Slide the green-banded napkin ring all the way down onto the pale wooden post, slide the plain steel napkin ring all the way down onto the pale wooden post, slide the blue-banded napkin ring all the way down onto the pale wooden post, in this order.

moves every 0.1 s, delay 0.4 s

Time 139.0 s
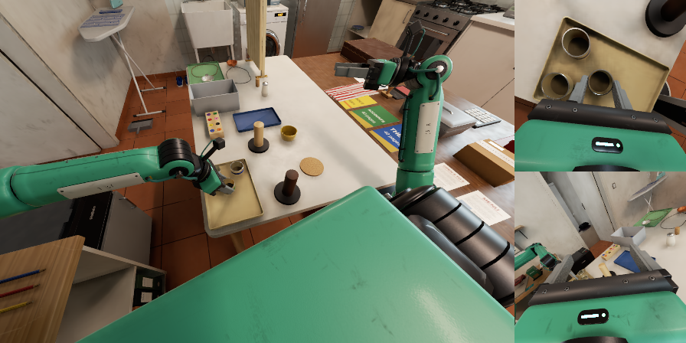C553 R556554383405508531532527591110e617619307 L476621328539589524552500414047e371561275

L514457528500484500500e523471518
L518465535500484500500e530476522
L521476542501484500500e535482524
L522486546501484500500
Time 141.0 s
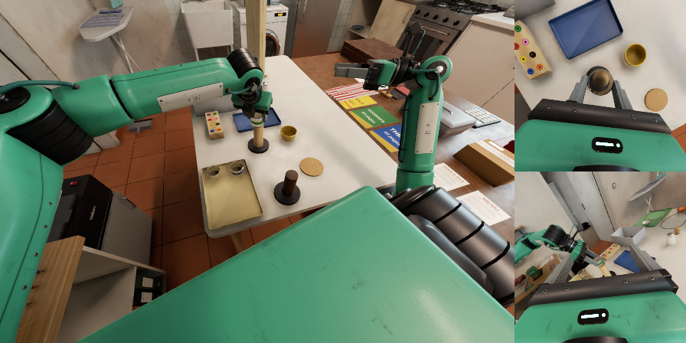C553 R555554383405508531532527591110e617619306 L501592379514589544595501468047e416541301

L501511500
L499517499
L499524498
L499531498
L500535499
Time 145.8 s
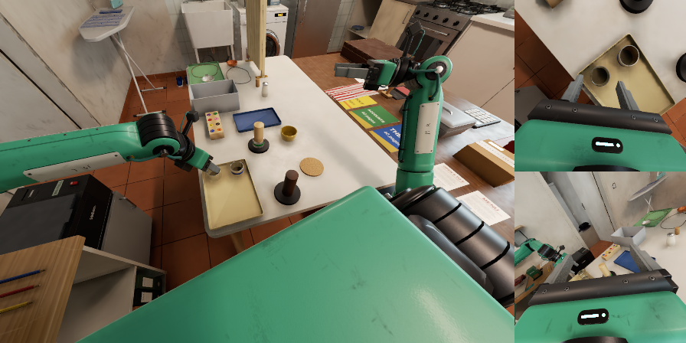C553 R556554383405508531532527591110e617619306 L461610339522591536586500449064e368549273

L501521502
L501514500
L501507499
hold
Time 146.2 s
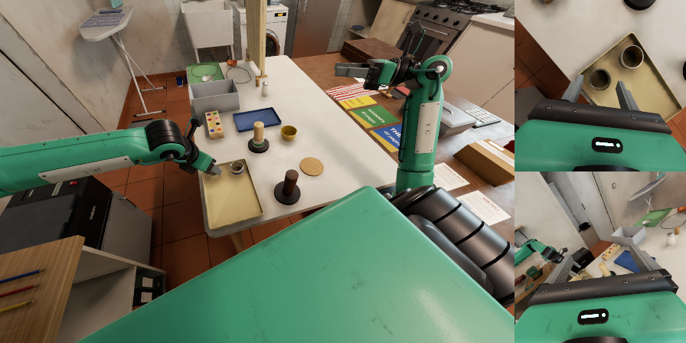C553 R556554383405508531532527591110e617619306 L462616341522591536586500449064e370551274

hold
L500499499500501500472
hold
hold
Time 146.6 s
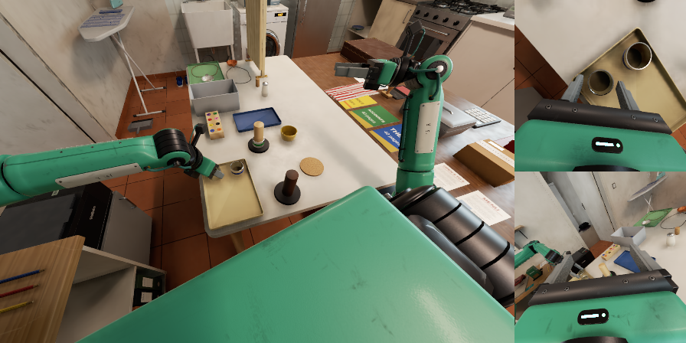C553 R556554383405508531532527591110e617619307 L462622342522591536586500449064e371556275

hold
hold
hold
L501489501
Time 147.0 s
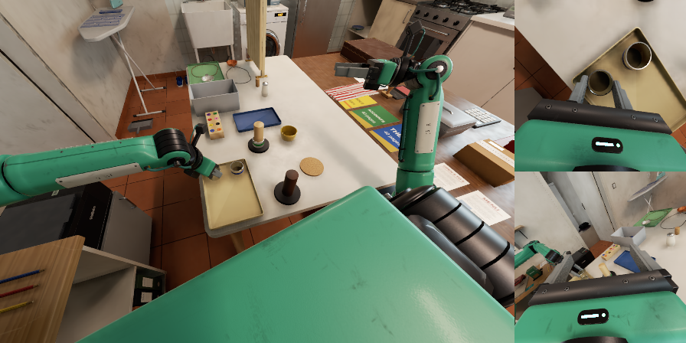C553 R556554383405508531532527591110e617619307 L462622342522591536586500448047e371556275

L503478503
L506465505501499500500
L508456506500497500500e507474506
L511449510500496500500e513470510
L515451513500496500500e516472512
L521458519500495500500
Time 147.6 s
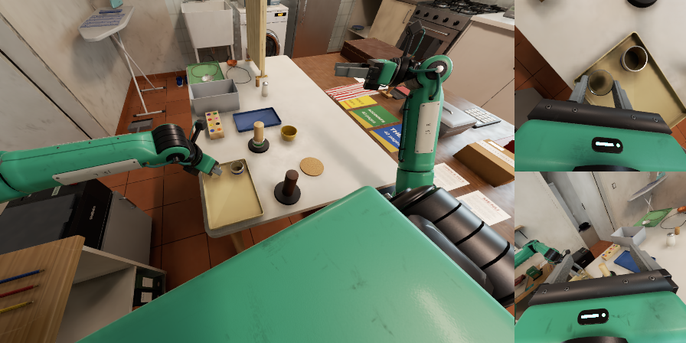C553 R556554383405508531532527591110e617619306 L463618343522591536586500448047e371554276

L527465526500495500500
L533476531501495500500
L536485534501495500500
L537494535501495500500
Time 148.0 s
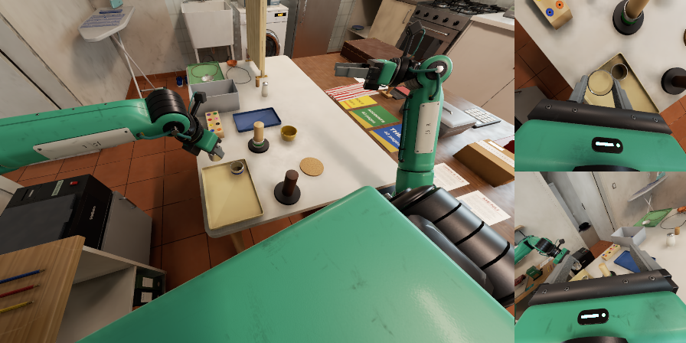C553 R556554383405508531532527591110e617619306 L467599347520591537588500453047e376542280

L537497536501495500500
L538499536501495500500
L536500534501495500500
L529506526501496500500
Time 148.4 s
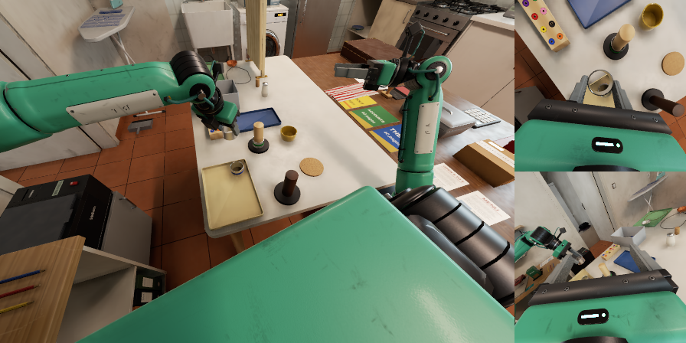C553 R556554383405508531532527591110e617619306 L479589358517591538591500458047e391537290

L519510518501497499500
L509510509
L501507502
L499503499501500500500
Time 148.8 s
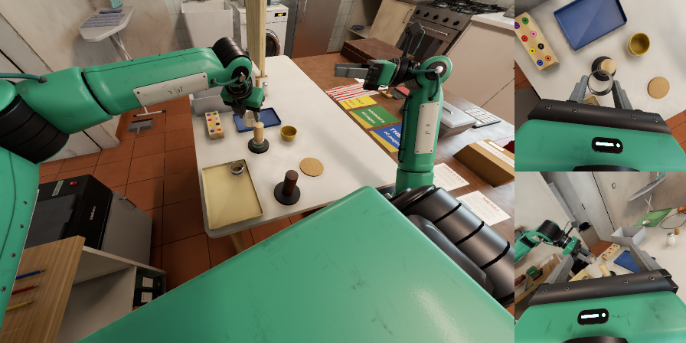C553 R555554383405508531532527591110e616619306 L496588375514591538594500466047e412537300

hold
hold
L500504499
L500509499
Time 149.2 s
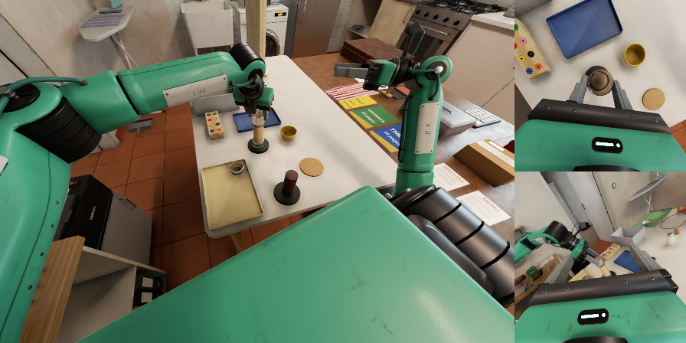C553 R555554383405508531532527591110e616619306 L502592380514591539595500468047e419540302

L500512499
L500514499
L499521499
L499528498
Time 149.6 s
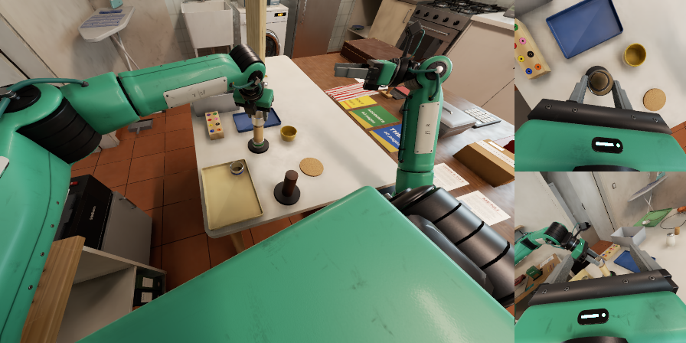C553 R555554383405508531532527591110e616619306 L502593381513591540595500468047e419541302

L499531498
L499529499
L500521499
L500511499
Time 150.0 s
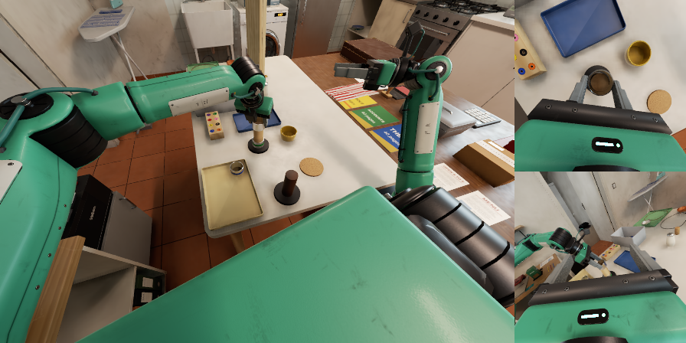C553 R555554383405508531532527591110e616619306 L502600381513591540595500468047e419545303

L500504498
hold
hold
L499501498500500500517
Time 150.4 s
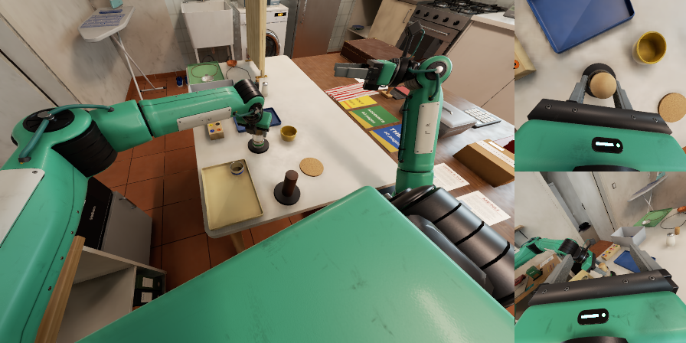C553 R555554383405508531532527591110e616619306 L502612381514591540595500468047e420551303

L499500498
hold
hold
hold
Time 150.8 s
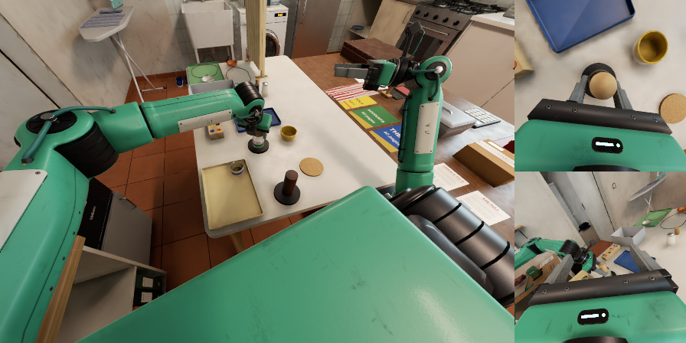C553 R555554383405508531532527591110e616619306 L502613381514591540595500469047e420551303

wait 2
L499490497
L498481494
L497469490500502500500
L495461485500504500500e490476496
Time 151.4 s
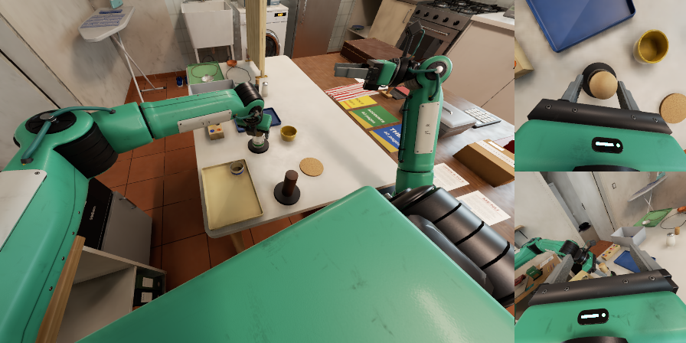C553 R555554383405508531532527591110e616619306 L502613381514591540595500469064e419552303

L489460478500507500500
L483467469500509500500
L477481462500510500500
L474494459500510500500
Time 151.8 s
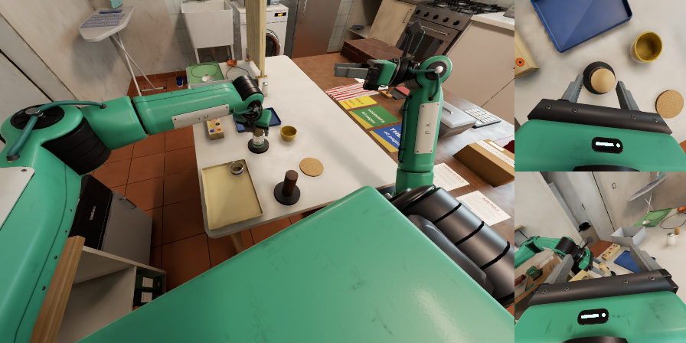C553 R555554383405508531532527591110e616619306 L501606379514591540595500468064e417548302

L473505458499510500500
L474513459499510500500
L477523463500510500500
L481530469500510500500
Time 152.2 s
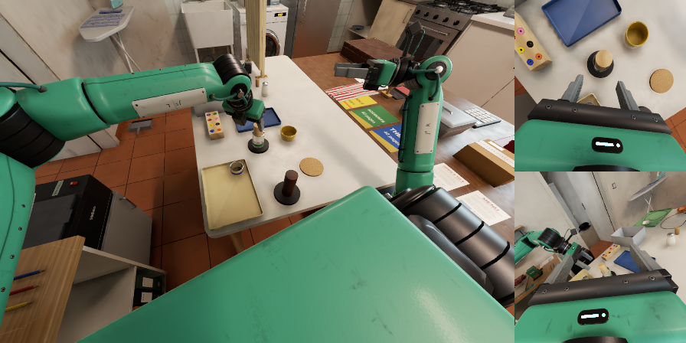C553 R555554383405508531532527591110e616619306 L495593367518590539590500457064e404539297

L486531477499508500500
L491525485499505500500
L496516492
L499509497
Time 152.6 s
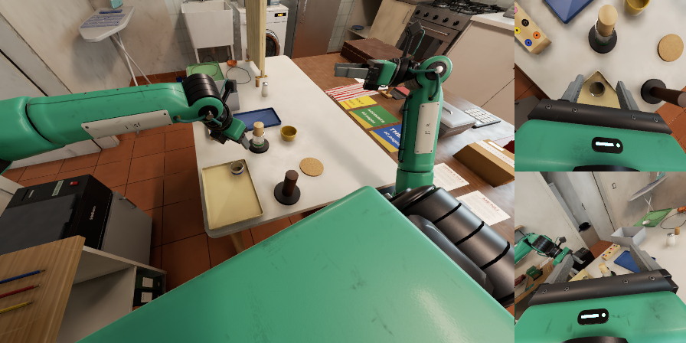C553 R555554383405508531532527591110e617619306 L484598351524590536583501444064e388542289

L500503499
L500501499
hold
hold
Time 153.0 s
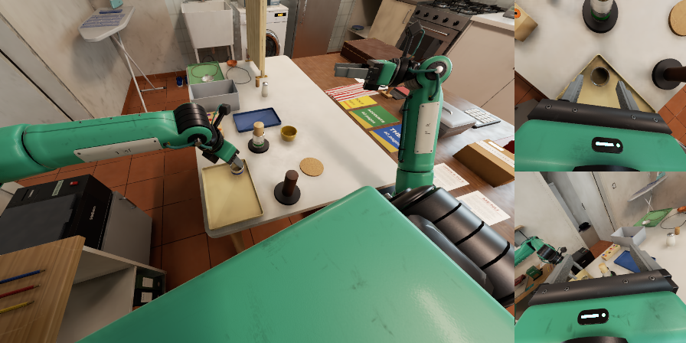C553 R556554383405508531532527591110e617619306 L480609344526591533578500438064e382549285

hold
L501506501
L503513502
L504521503501500500500
L503524503e506512505
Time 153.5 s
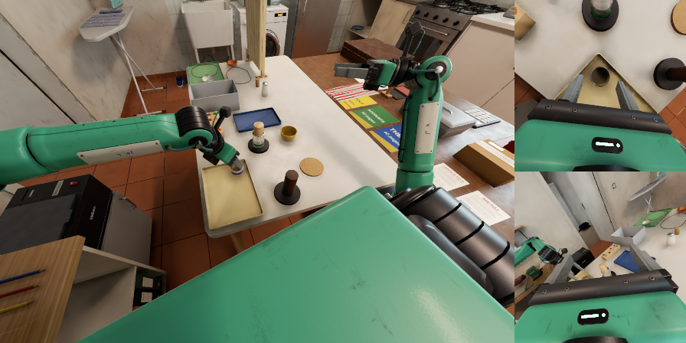C553 R556554383405508531532527591110e617619306 L480610344526591533578500438064e382549286

L502521502
L501514500
L501506499
L500501499
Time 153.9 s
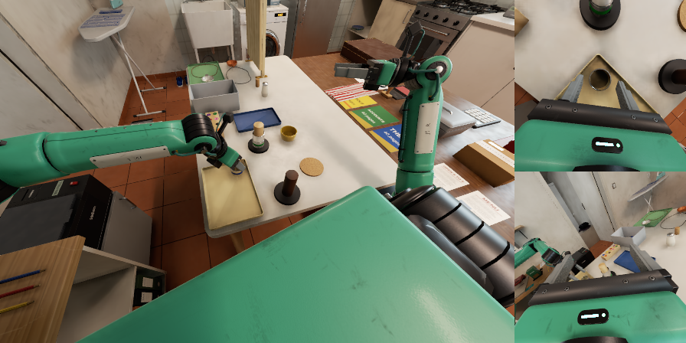C553 R556554383405508531532527591110e617619306 L482615346527590533578500438064e384553287

hold
L499499499500500500472
hold
hold
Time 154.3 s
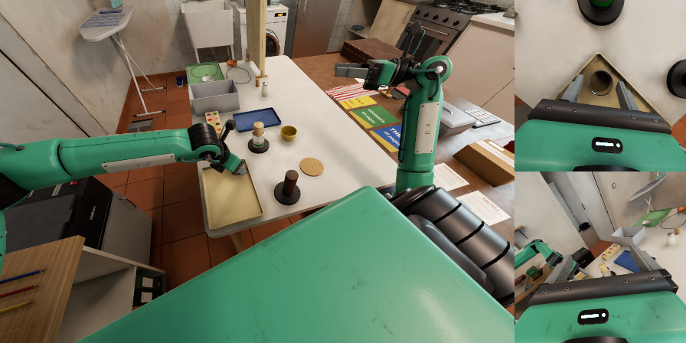C553 R556554383405508531532527591110e617619306 L482622346526590534578500438064e385556288

hold
hold
hold
L501490500
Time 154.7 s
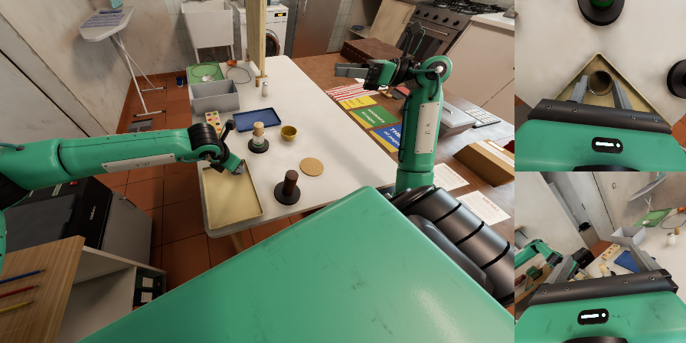C553 R556554383405508531532527591110e617619306 L482622346526590534578500438047e385556288

L501479501
L502465502500498500500
L502455503500496500500
L504450507500494500500
L507451512500492500500e514470506
L512456520500491500500
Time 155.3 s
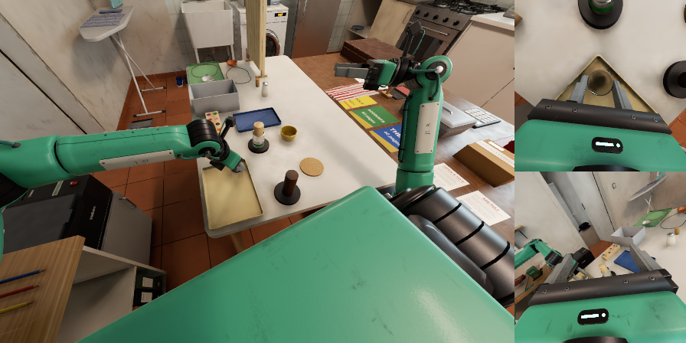C553 R556554383405508531532527591110e617619306 L483620347527590534578500438047e385554288

L517463529501490500500
L522476537501490500500
L524487541501490500500
L525495543501491500500
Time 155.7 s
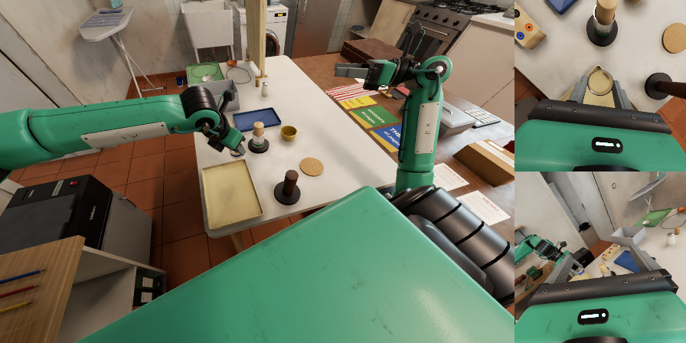C553 R556554383405508531532527591110e617619306 L484599350524591535583500444047e388543289

L524499541501491500500
L519505532501493500500
L512509522501495500500
L505509511
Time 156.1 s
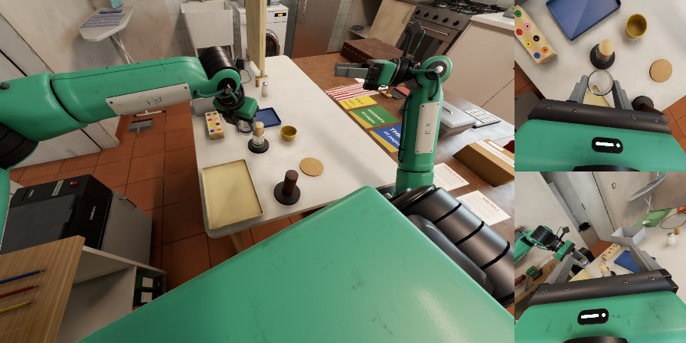C553 R555554383405508531532527591110e617619306 L493588365518591538590500457047e403537296

L501507503
hold
L500501498
hold
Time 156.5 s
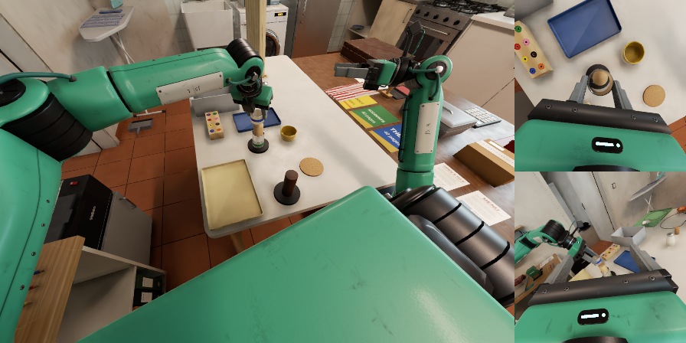C553 R555554383405508531532527591110e616619306 L501590380514591540594500467047e418539302

hold
hold
L499503498
L500508497
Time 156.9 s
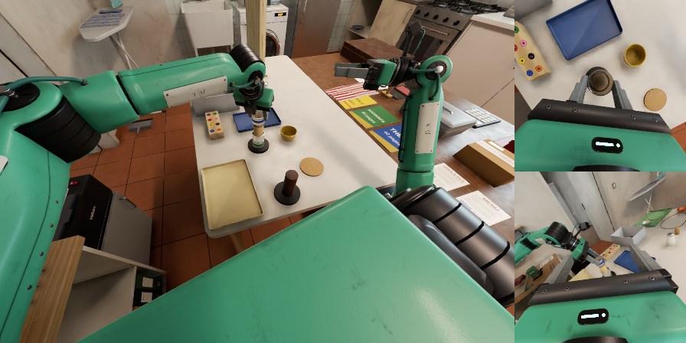C553 R555554383405508531532527591110e617619306 L502592381514590540594500467047e419540302

L500511497
L499513498
L499519499
L499523499
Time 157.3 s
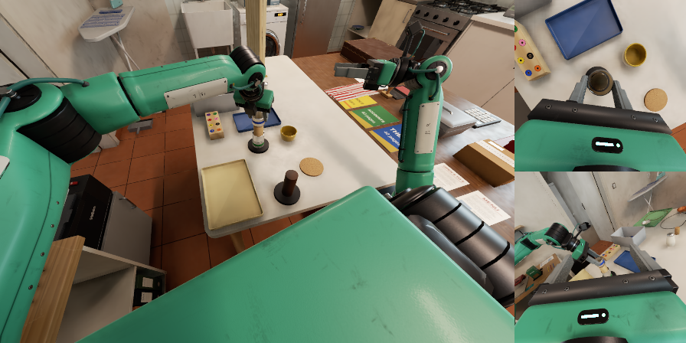C553 R555554383405508531532527591110e616619306 L502594381514591540594501467047e419540302

L500518499
L500511498
L500504498
hold
